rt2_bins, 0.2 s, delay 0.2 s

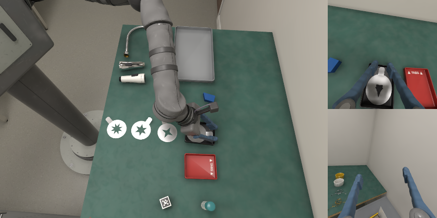R 395 -538 440, 98 -17 -7, -13 -90 41, 124. L 759 180 29, 61 25 -75, 38 -92 0, 28. Camera 714 -104 716, -21 37 -91, 87 49 0

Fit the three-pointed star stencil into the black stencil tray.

0 128 128 128 128 128 128 0 126 129 142 128 128 128 116
